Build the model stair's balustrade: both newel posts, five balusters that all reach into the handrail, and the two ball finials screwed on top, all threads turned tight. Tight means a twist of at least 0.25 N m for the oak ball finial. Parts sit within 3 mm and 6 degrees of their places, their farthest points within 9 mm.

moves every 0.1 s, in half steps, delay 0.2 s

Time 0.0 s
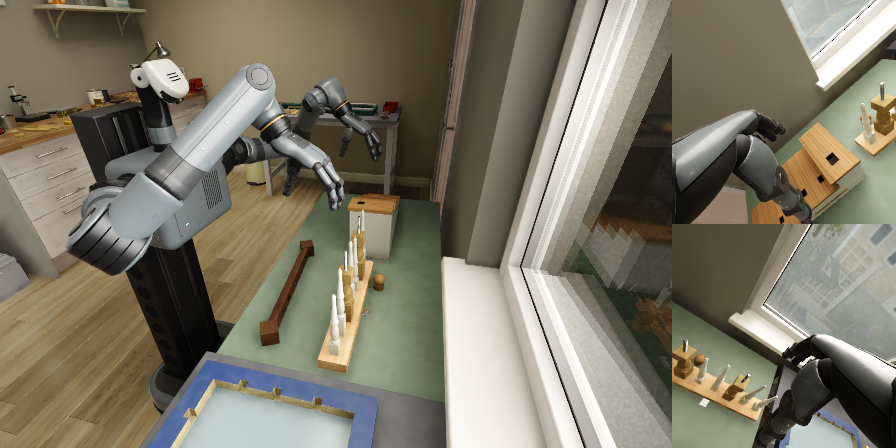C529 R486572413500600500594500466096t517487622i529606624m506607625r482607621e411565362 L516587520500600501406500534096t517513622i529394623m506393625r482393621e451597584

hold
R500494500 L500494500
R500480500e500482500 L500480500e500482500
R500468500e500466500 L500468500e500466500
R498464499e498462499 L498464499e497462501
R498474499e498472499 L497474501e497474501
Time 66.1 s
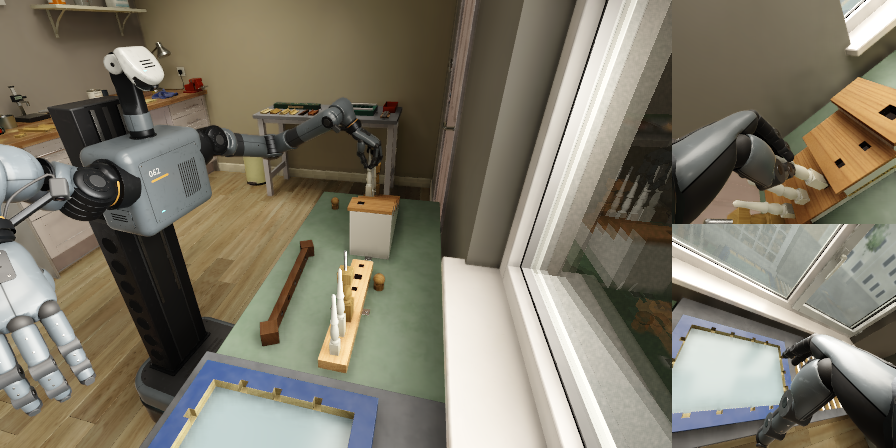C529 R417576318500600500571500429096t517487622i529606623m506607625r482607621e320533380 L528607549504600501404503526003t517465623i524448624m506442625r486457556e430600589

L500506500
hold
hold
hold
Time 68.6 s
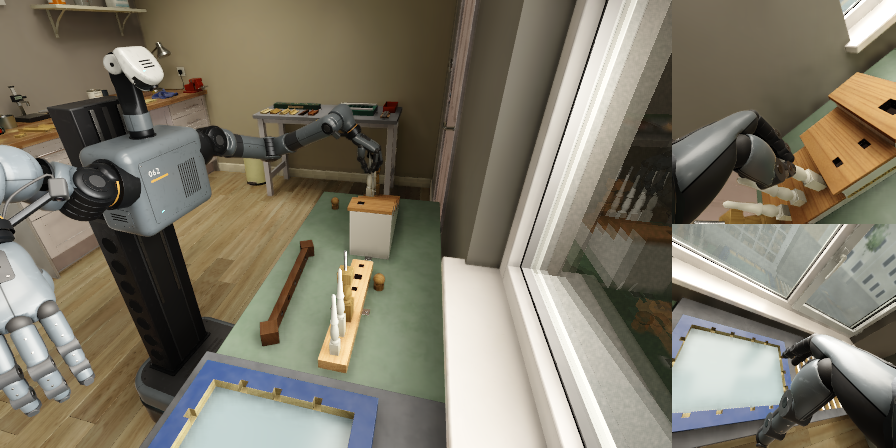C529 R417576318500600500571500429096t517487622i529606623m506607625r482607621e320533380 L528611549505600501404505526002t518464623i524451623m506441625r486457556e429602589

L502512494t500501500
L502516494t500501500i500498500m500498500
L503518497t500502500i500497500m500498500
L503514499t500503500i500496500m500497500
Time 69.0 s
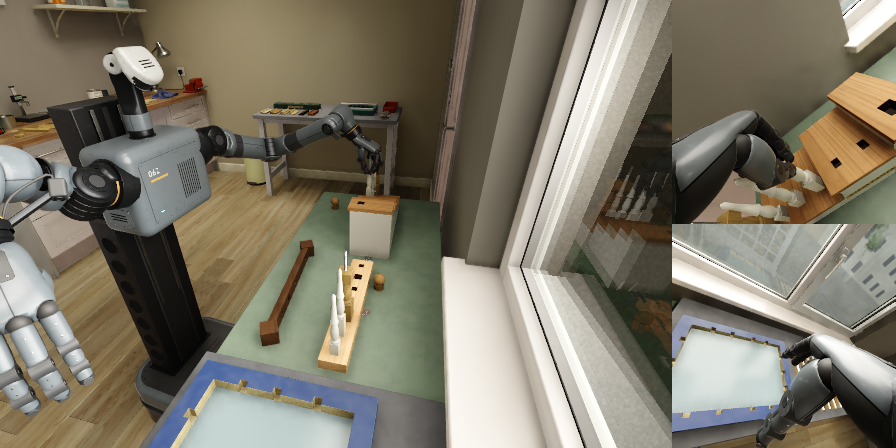C529 R416576318500600500571500429096t517487622i529606623m506607625r482607621e320533380 L529613548505600501404504526005t518466624i524450623m506439625r486457556e429603589

L500510500t499504500i501491501m500497500r500502504
L500510500t499503500i501491502m500499500r500501505
L500512500t499501500i501493501m500500499r500501505
L500514500i500496501r500501505
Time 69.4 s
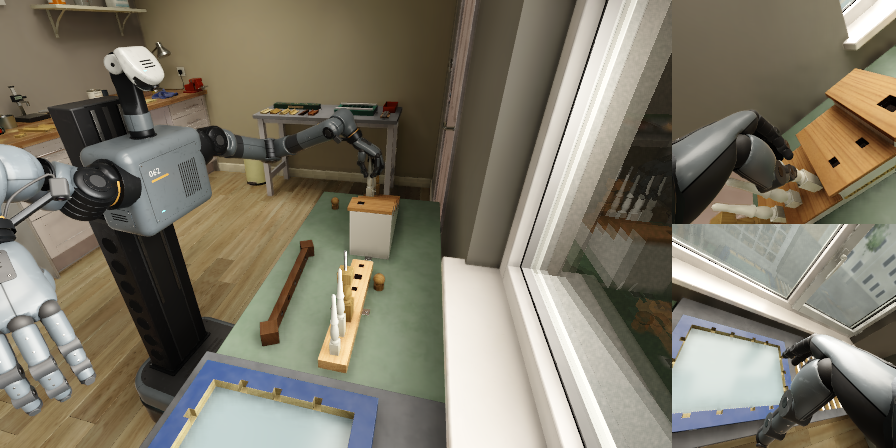C529 R416576318500600500571500429096t517487622i529606623m506607625r482607621e320533380 L529615547505600501404504526015t518470624i525441624m506436625r487458560e429604588

L500514500m500501500r500501505
L500516500r500502505
L500520500r500500504
L500522500r500500503
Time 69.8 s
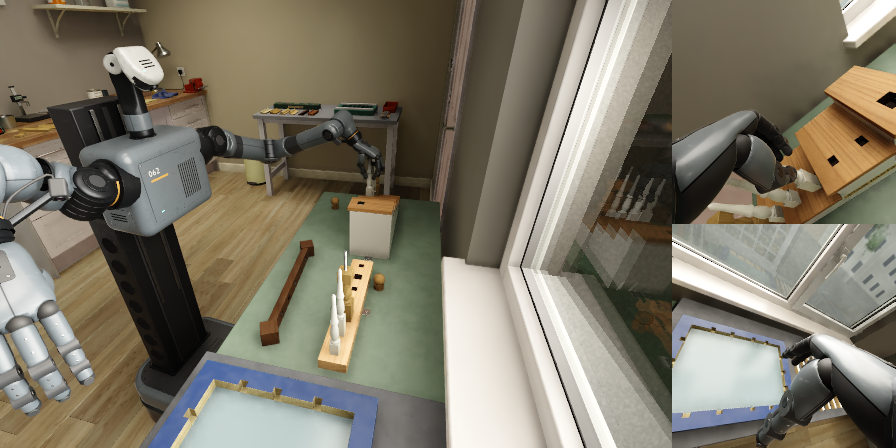C529 R416576318500600500571500429096t517487622i529606623m506607625r482607621e320533380 L529617548505600501404505526016t517470624i525437625m506437625r487460565e428605588

L501526498r500500503
L503530499
L502534501r500500501
L502538501
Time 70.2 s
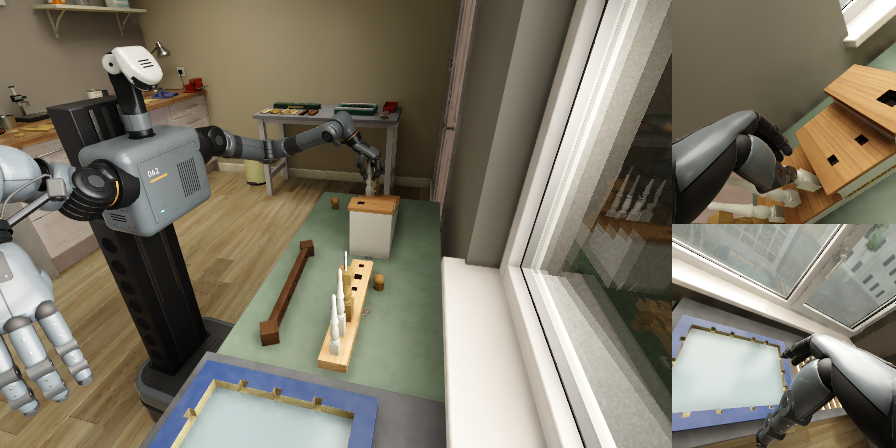C529 R416576317500600500571500429096t517487622i529606623m506607625r482607621e320533380 L529617547506600502404506526016t517470624i525437625m506437625r487460569e428605588

L502540501r500500499
L502540501
L500540500r500500499
L500538500r500500499
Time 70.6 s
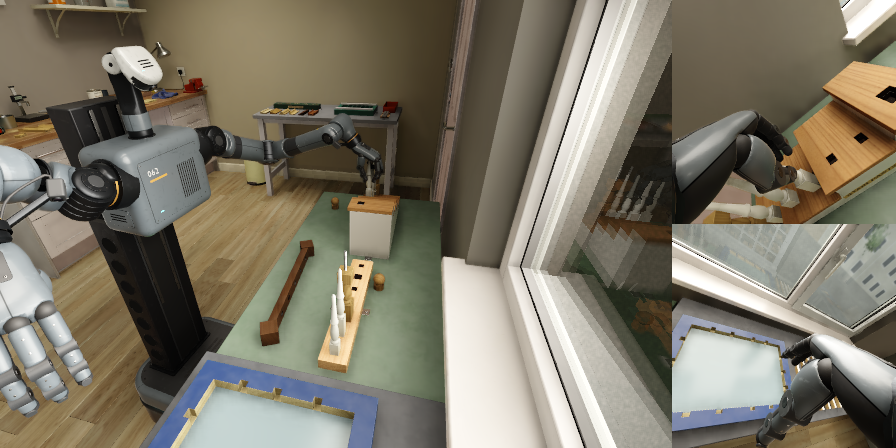C529 R416576317500600500571500429096t517487622i529606623m506607625r482607621e320533380 L529620547506600502404506526016t517470624i525437625m506437625r487460568e427606588

L502538501
L502542501r500501499
L502548501498500506500
L502552501r500500499
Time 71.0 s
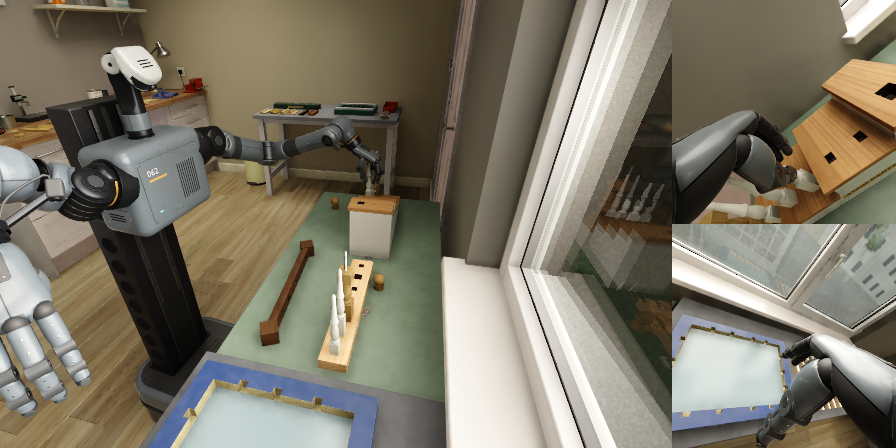C529 R416576317500600500571500429096t517487622i529606623m506607625r482607621e320533380 L529620547507600502404506526016t517470624i525437625m506437625r487460567e427607588

L507508503499500502500r500500499
hold
hold
hold
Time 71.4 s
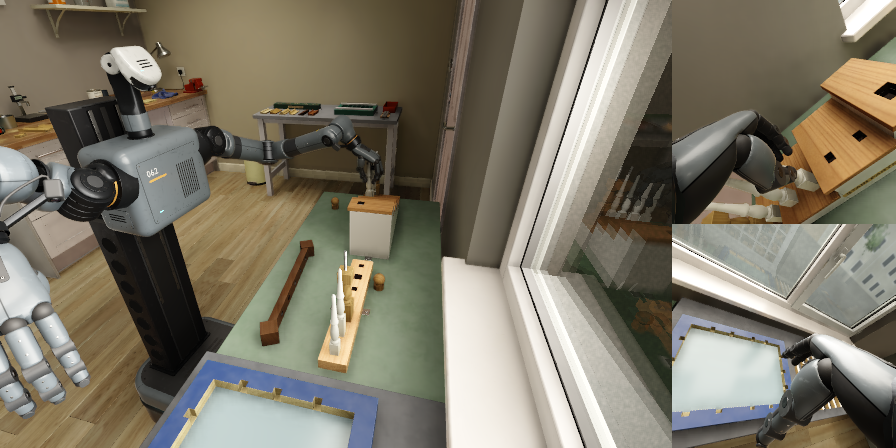C529 R416577318500600500571500429096t517487622i529606623m506607625r482607621e320533380 L530620547507600503404506526016t517470624i525437625m506437625r487460566e428606588

Lt499499500
hold
L504504502500500500500t499499500
hold
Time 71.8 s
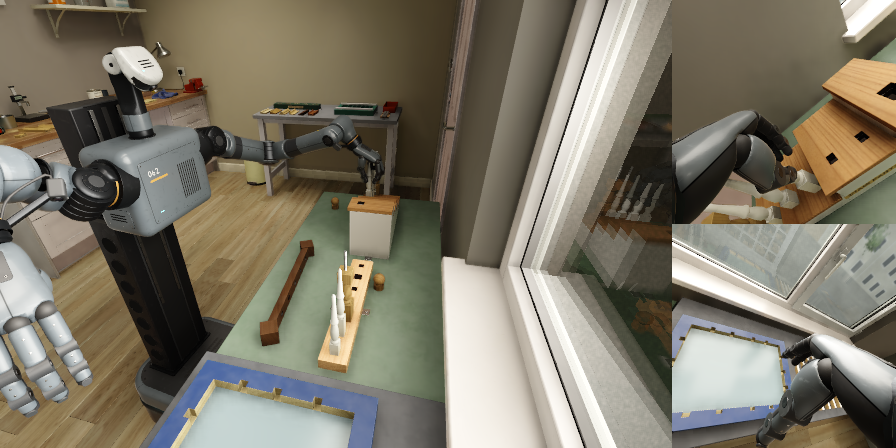C529 R416576317500600500571500429096t517487622i529606623m506607625r482607621e320533380 L530620547507600503404506526016t517470624i525437625m506437625r487460566e427606588

Lr500499500
Lt499498500
Lt499498499
L502500501
Lr500500501
hold
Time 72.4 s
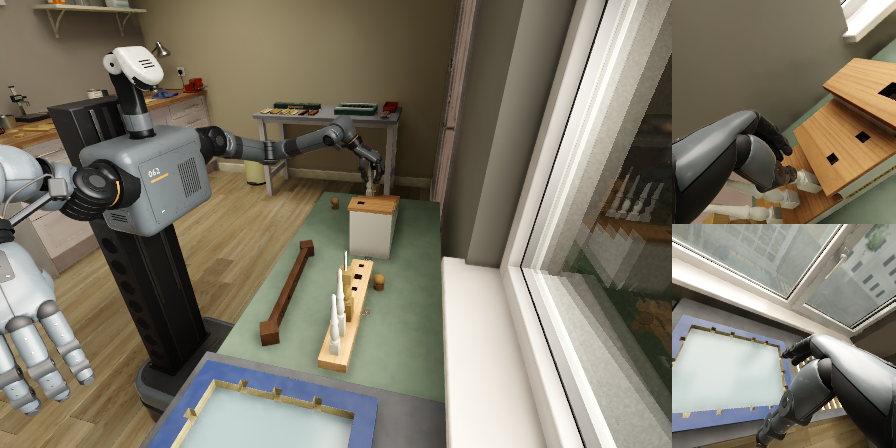C529 R416576318500600500571500429096t517487622i529606623m506607625r482607621e320533380 L530620547507600503404505526016t517470624i525437625m506437625r487459566e428606588

hold
L500502500i500499500m500499500
Lt499505500i501494500m500494500
Lt499511500i501489500m500490500r500501500
Lt499512500i501491500
Lt500507500
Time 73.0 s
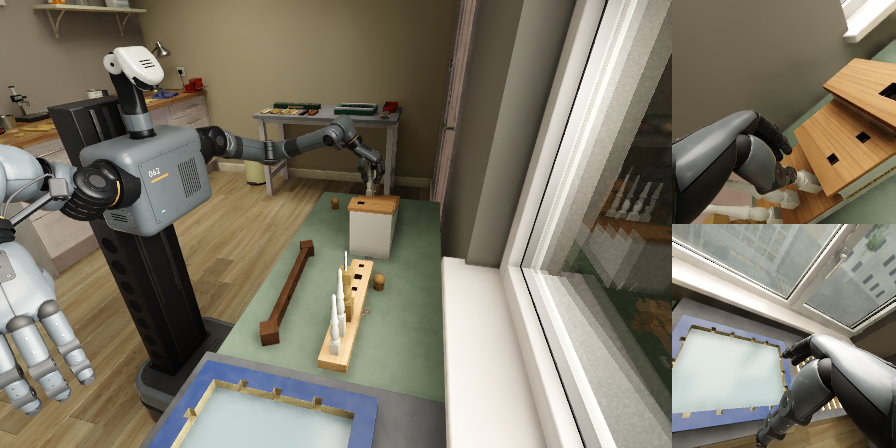C529 R417576318500600500571500429096t517487622i529606623m506607625r482607621e320533380 L530620547507600503404506526026t516474623i525432625m506432625r487460567e428606588

Lt501502500
Lt501499500
hold
Lr500500499
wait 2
L501500503499500502500
L501498507497500503500r500499500
